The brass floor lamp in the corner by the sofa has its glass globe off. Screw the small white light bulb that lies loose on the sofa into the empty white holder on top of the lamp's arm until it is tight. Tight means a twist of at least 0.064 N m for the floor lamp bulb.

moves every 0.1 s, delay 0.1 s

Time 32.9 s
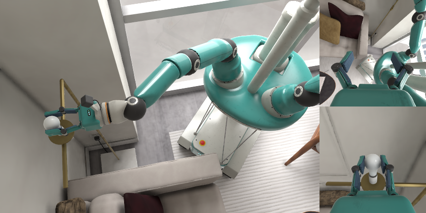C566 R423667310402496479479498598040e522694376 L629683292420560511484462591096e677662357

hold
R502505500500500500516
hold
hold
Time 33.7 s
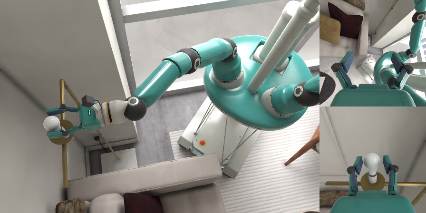C566 R423668310402496479479498598056e522693377 L629683293420560511484462591096e677662357

R501502500499492500500
R501501501499484500500
R502502502499480500500
R502503500499479499500
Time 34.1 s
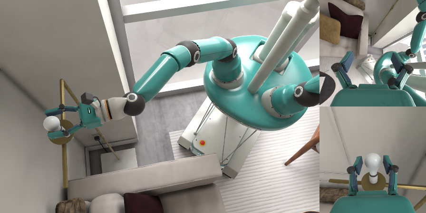C566 R423668310405495468468499595056e521688384 L629683292420559511484462591096e677662357

R501503498499479499500
R501503498500480500500
R501504499500480500500
R501504501500479500500
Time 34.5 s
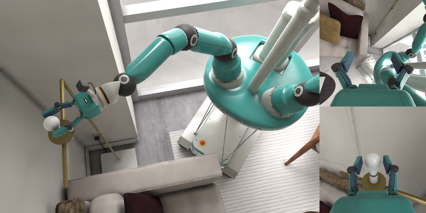C566 R423668310421495439439500579056e518683397 L629683292420559511484462591096e677662357

R501504501500479500500
R501504500500480500500
R501505499500480500500
R501505499500481500500
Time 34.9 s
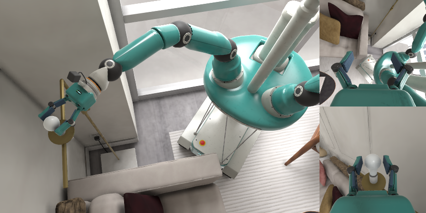C566 R423667310442496418418500558056e512688399 L629683293420559511484462591096e677662357

R502504500500487500500
R502504500
hold
R502502499500500500460
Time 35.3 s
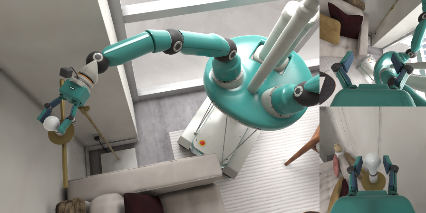C566 R423668310455496411411500545056e508693398 L628683293420560511484462591096e677662357

R501502499500500500460
R501503499500500500460
hold
R501502499500500500460
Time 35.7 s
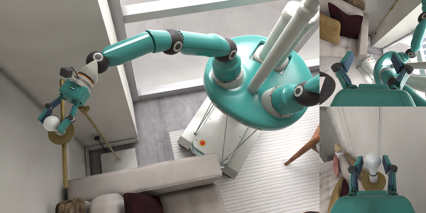C566 R423668310455496411411500545042e508693398 L629683293420560511484462591096e677662357

R501502499500500501490
R501502499500502501490
R501502499500509500490
R501502499500516500500
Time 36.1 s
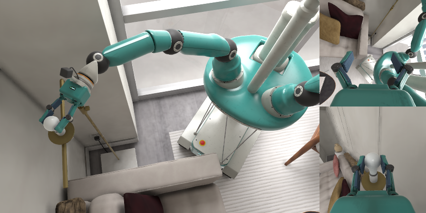C566 R423668310455496411411500545040e508692398 L629683293420560511484463591096e677662357

R501502499500519501500
R501502499500520501500
R501502499500520500500
R502502499500520501500
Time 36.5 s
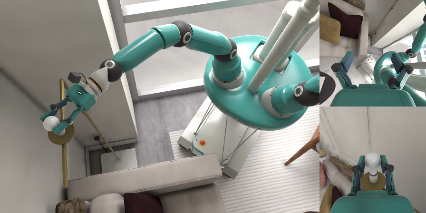C566 R423668310430496428428501570040e517683398 L629683293420560511484463591096e677662357

R503502499500520501500
R501502499500520501500
R501502499500520501500
R501502499500520501500
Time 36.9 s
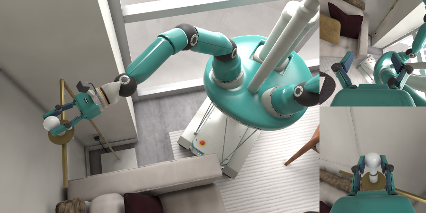C566 R423668310412496452452500588040e520684391 L629683292420560511484463591096e677662357

R501502499500520501500
R501502499500518500500 L500502499
R501502499500511500500
hold
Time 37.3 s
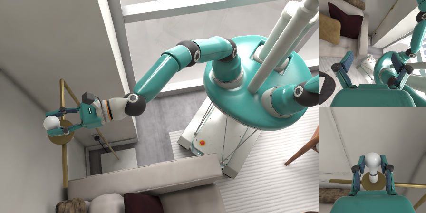C566 R423668310403496478478500597040e522692377 L629683292420560511484462591096e677662357

hold
R501502500
hold
hold
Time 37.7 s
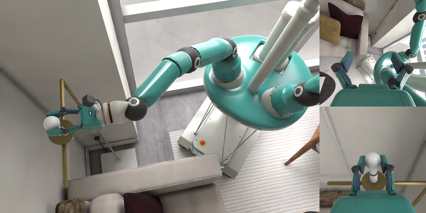C566 R424668310402496479478501598040e522692377 L629683292420560511484462591096e677662357

hold
hold
R501502500500500501516
hold
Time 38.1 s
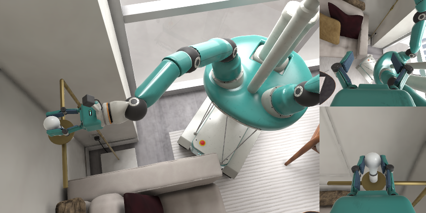C566 R424668310402496478478500598040e522692378 L629683292420560511484462591096e677662357

hold
hold
hold
hold
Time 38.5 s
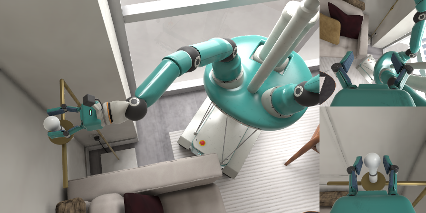C566 R424668310402495479478500598056e522692378 L629683293420560511484462591096e677662357

R500502499501496500500
R500502499501488500500
R500502501500482500500
R501502501500480499500
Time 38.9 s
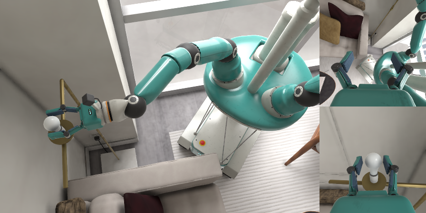C566 R423668310405495468468500595056e521686386 L629683292420559511484462591096e677662357

R501502500500480499500
R501503499500479500500
R501504499500479500500
R500504500500480500500
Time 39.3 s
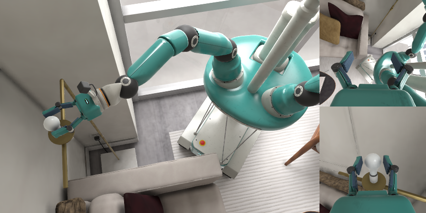C566 R423668310419495441441500581056e518682397 L629683292420559511484462591096e677662357

R501503500500480500500
R502504500500479500500
R502505500500479500500
R501505500500479500500
